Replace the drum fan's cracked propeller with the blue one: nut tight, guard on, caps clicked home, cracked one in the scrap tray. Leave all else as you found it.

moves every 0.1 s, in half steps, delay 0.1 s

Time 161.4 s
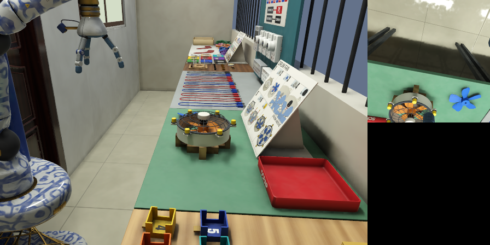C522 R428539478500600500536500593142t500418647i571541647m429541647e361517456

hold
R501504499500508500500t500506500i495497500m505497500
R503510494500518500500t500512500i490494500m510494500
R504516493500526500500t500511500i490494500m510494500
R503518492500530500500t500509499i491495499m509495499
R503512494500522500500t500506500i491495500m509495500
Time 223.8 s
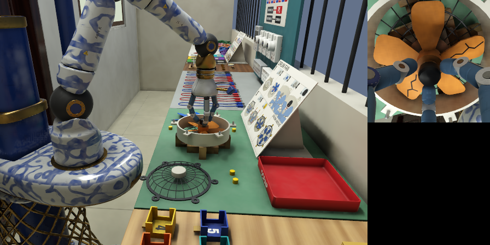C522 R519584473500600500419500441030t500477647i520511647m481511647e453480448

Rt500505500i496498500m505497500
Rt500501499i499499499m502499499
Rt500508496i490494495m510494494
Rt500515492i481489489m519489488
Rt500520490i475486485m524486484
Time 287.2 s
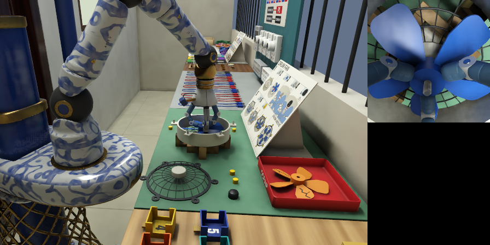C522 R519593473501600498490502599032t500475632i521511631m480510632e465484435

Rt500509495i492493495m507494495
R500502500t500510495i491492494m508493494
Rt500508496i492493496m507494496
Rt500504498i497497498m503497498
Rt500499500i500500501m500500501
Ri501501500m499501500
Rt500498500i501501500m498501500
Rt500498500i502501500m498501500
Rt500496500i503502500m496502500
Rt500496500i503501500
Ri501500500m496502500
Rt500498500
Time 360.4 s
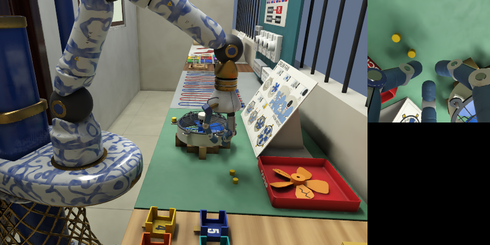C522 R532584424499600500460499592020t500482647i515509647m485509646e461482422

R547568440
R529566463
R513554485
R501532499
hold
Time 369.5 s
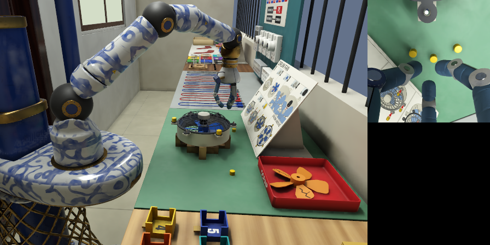C522 R545586512500600499460500592020t500482647i516508647m485509647e484506460

R508574528
R503558511
R500532500
hold
hold
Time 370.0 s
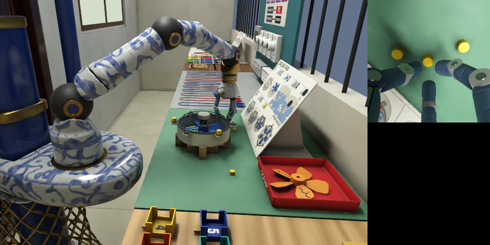C522 R546599516500600500460500592020t500482647i516508647m485509647e488512464

hold
R504520499
R506538500501498501500
R506540500
R501530499500500500500
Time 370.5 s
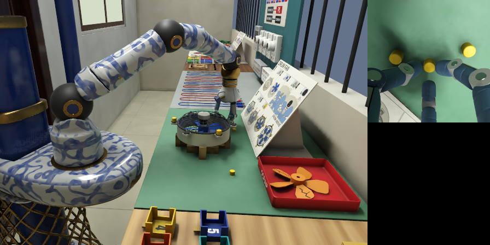C522 R547605516500600501459499591020t500482647i516508647m485509647e489515464

R499516499
hold
R500500500
Rt500503500i497499500m502498500
Rt500505500i495497500m504497500
Rt500505500i495497500m504497500
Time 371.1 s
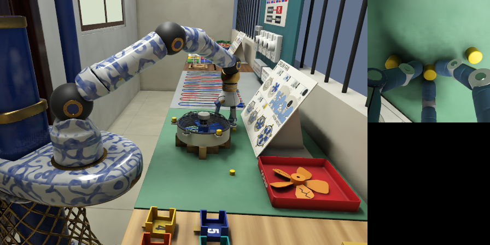C522 R546607516500600500459500591016t500485647i514508647m486508647e490516464

Rt500505500i495497500m505497500
Rt500503499i495498498m504498498
Rt500506496i490495494m509495494
Rt500510494i485492490m514492491
Rt500511494m514492491
hold
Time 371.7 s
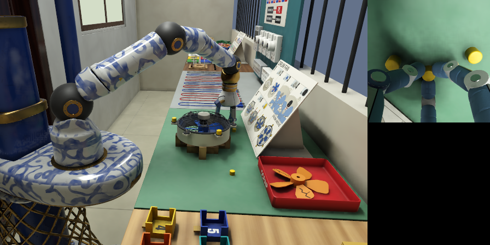C522 R546607516500600500459500591011t500487646i511506647m488506646e490516464

Rt500510495i487493492
Rm514493492
hold
hold
R500478500
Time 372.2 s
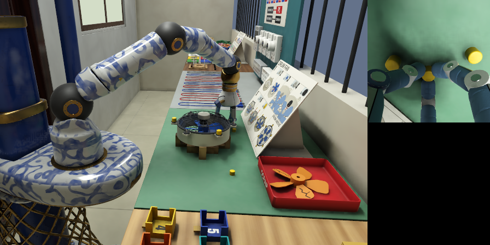C522 R546607516500600500459500591011t500487646i511506646m488506646e490516464

R500454497
R493430487
R487412476
R478406460
R472410449
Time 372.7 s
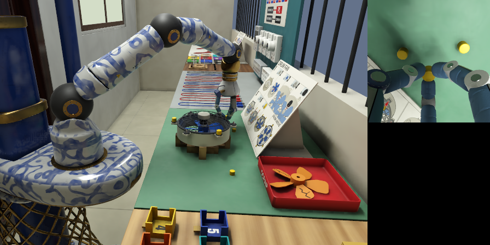C522 R545591512501600501460500591011t500487646i511506646m488506646e484505459

R469418437
R467428435
R468450442
R475474452
R486504472
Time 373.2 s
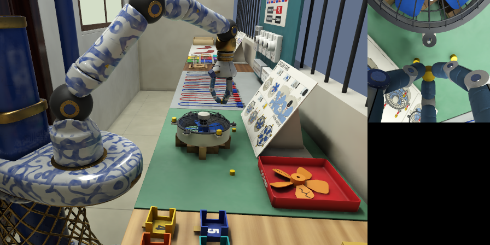C522 R537573497501600501459500591011t500487646i511506646m488506646e473491447

R494524489
R499524499
hold
hold
hold
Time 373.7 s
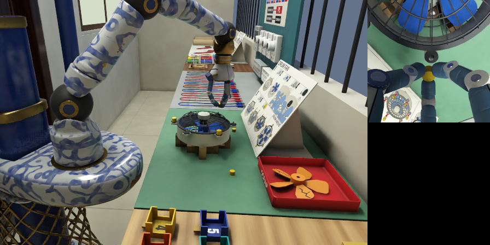C522 R535577495500600500459500591011t500487646i511506646m488506646e473491447

R499502499
R497506497
R494508497e494496506
R494508497
R494508497
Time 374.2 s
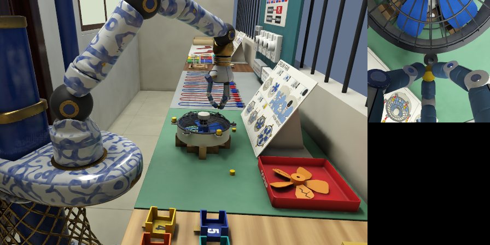C522 R535578495500600500460500591011t500487646i511506646m488506646e473490447

R494510497
R494510497
R496510499
R499510499
R500512500
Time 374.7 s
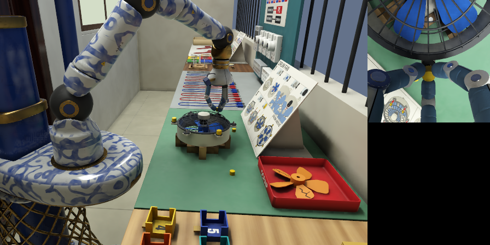C522 R534581494500600500460500591011t500487646i511506646m488506646e473490447

R500512500
R500510500
R499512499
R499512499
R499512499
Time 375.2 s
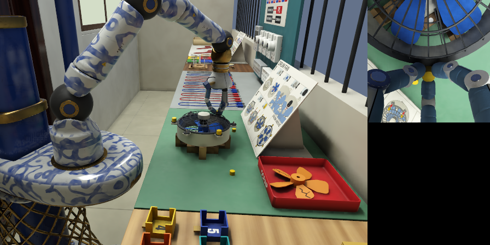C522 R534584494500600500459500591011t500487646i511506646m487507646e473491448

R499514499i488493493
hold
hold
R500500500500500500500
hold
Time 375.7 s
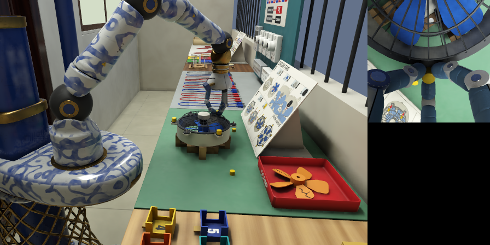C522 R534584494500600501459500591010t500487646i511506646m487507646e473491448

hold
hold
R500500500
hold
hold
hold
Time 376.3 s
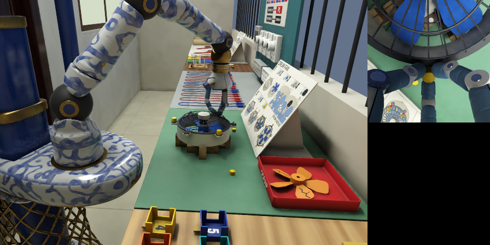C522 R534584494500600501459500591011t500487646i511506646m487507646e473491448

R500500500
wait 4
Rt500505498i493497497m508495496
Rt500501500i499500500m501500500
Rt500499500i501500500m499500500
Rt500498500i501501500m499501500
Rt500498499i502501499m499501499
Rt500497499m498501499
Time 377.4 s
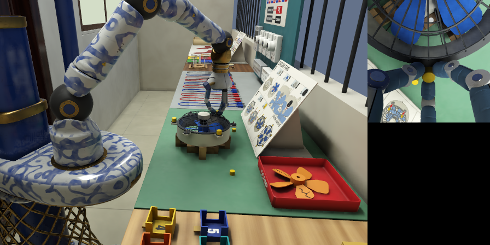C522 R534584494500600501459500591015t500485646i513507647m486508647e473491448

Rt500495500i505503500m496503500
hold
Rt500497501
hold
R500496500t500499500
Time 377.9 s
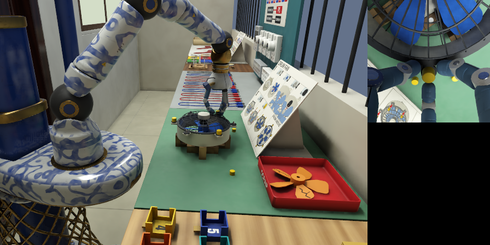C522 R534584494500600501459500591025t500480646i517510646m482510647e473491448

R500488500t500499500
R501480499499500501500
R503474500
R503476500
hold
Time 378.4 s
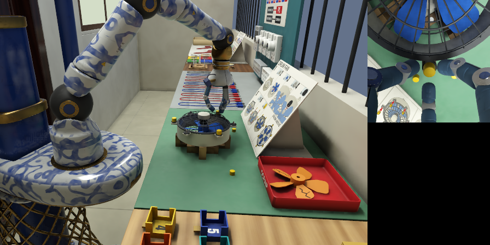C522 R534580494500600500459500591026t500479646i518510646m482511647e473490447

hold
Rt500502500i498499500m502499500
Rt500505500i496498500m504498500
hold
Rt500505500i496498500m504497500
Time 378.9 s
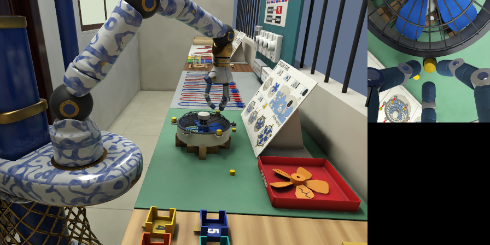C522 R534579494500600500459500591019t500483646i515509646m484509647e473490447

Rt500505500i496498500m504497500
Ri496498500m504497500
Rt500505500i496498500m505498500
Rt500505500i496497500m505498500
Rt500505500i496497500m505498500
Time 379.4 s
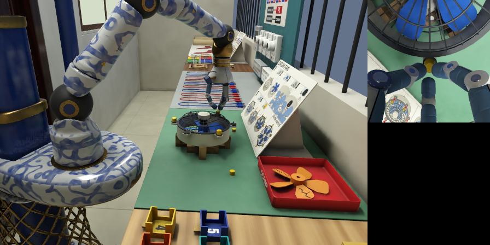C522 R534579494500600500459500591006t500490647i510506647m490506647e473490447

Rt500505500i496497500m505497500
Rt500505500i495498500m505497500
Rt500502499i497499498m503498498
Rt500505497i494496496m506496496
Rt500505497i493496496m507496496
hold
Rt500505498
Rm506496497
hold
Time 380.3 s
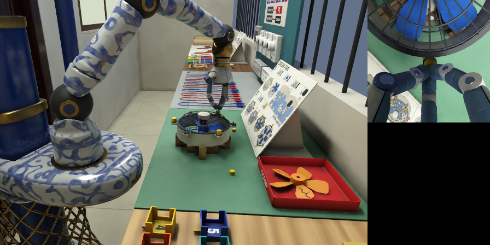C522 R534579494500600500459500591000t500493647i507504647m494504647e473490447

R500500500
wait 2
R500502500
R500506500
R500510500i494497497
R500512500
R500512500m506497497
R500514500t500504498
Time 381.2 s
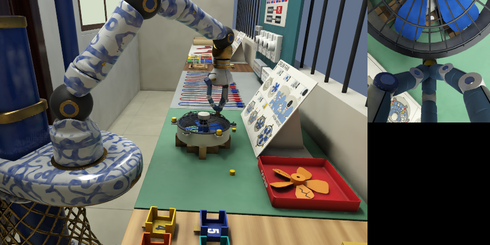C522 R534580494500600500459500591000t500493647i507504647m494504647e473491448

R499516499
R500516497
R501500501500500500500
R501500499
Ri495498497
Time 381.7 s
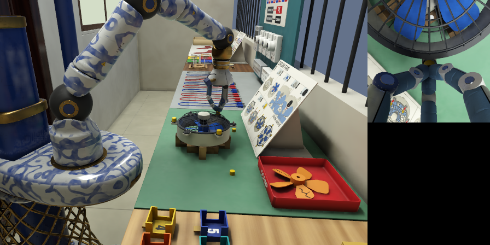C522 R534581495500600501459500591000t500493647i507504647m494504647e473491447

Rm505497497
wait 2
R499498499
R499482499499504501500t500502498i497498498m504498497
R499464504499510501500t500496499i502501499m498501498
R497470525500524500500t500489500i508505500m492505500
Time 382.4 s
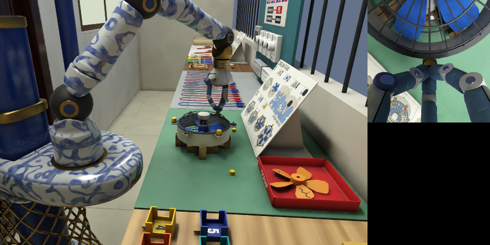C522 R534578494500600500461500592000t500493647i507504647m493504647e472490448

R497488545500538500500t500489500i509506500m491506500
R497508557500548500500m492505501
R495518558500550500500i504502500m496502500
R495530555500550500500
R497536551500550500500
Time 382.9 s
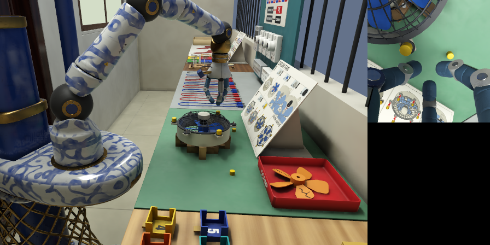C522 R533578507500600500498500600021t500481646i516510646m485510647e474494457

R497544545500552500500t500501500i500499500m500499500
R495548538501552499500
R495554530501552499500
R498556521500548500500
R500554511500538500500
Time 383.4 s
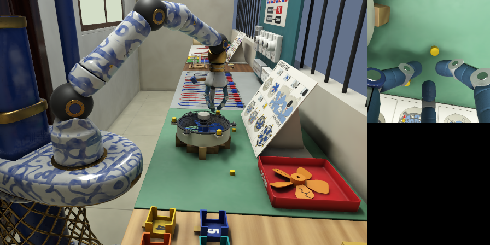C522 R532591517500600499544501590020t500482646i516509646m484509647e477501466

R500548506501526499500
R499528501501514499500
hold
hold
hold
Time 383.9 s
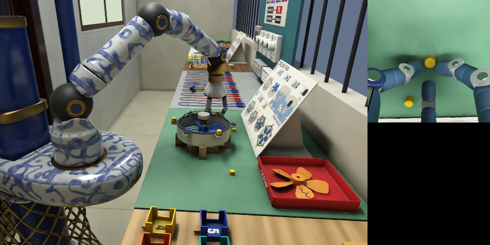C522 R532599518500600500558500581020t500482646i516509646m484509647e477503468

R503520500
R503538500
R503540500
R500530500
R499516499
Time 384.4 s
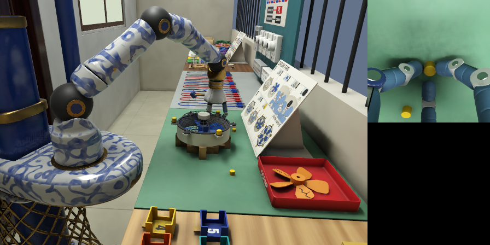C522 R533606518500600500558500581020t500482646i516509646m484509647e480506469

hold
hold
Rt500502500i498499500m502499500
Rt500504500i496498500m504498500
Rt500504500m504498500
Rt500504500i496498500m504498500
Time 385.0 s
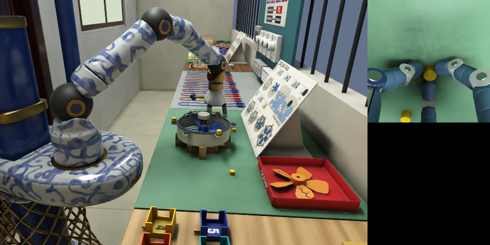C522 R533607518500600500558500581015t500485646i514508646m486508647e480506469

Rt500501500i499500500m501499500
Rt500504498i494497497m506496497
Rt500508496i489494494m511494493
Rt500510494i487492492m514492491
hold
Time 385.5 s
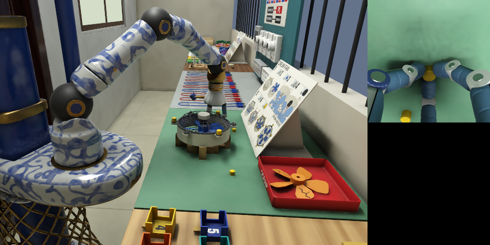C522 R533607518500600500558500581011t500487646i512507646m489506646e480506469

Rt500509495m512493493
hold
hold
R500478500
R500454500
R499426499
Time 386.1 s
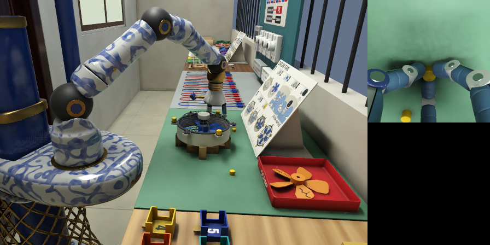C522 R533604518500600500558500581011t500487646i512507646m489506646e478504468

R496410496
R483400483
R466404469
R450418454
R437432444499498501500
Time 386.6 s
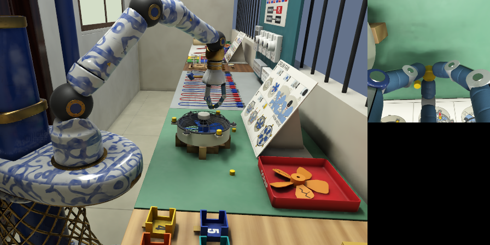C522 R528581514500600500558499581011t500487646i512507646m489506646e468491460

R430446434
R430462434
R438484443m512494494
R452504457
R475526477
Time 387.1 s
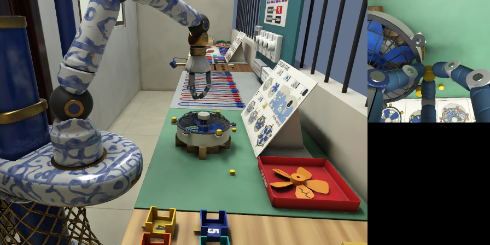C522 R511571498501600500557499582011t500487646i512507646m489506646e452479448

R490538490
R499528499
hold
hold
hold
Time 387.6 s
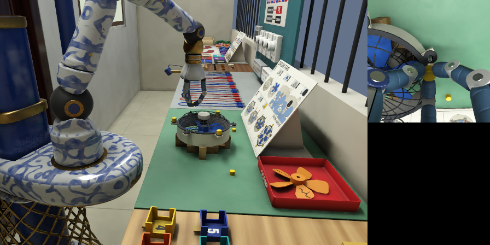C522 R509576496500600500557500582011t500487646i512507646m489506646e453480449

R500500500
R497504500
R497508500
R496510501
R496512501
R496512501
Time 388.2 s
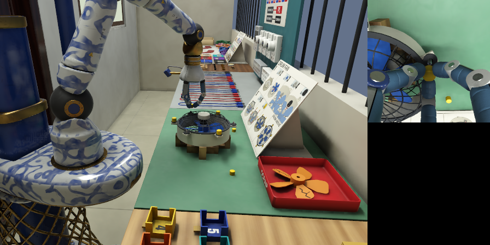C522 R508579497500600500557500582011t500487646i512507646m489506646e453480449

R497510500
R499510501
R500510500
R500512500
R500512500
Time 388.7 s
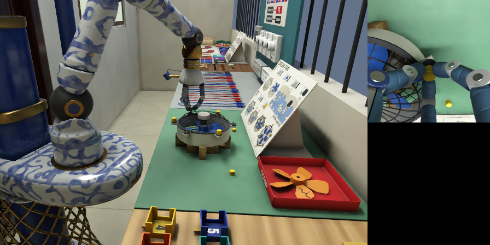C522 R508582497500600500557500582011t500487646i512507646m489506646e454480450

R500512500
R500512500
R499510499
R500510500
R500512500
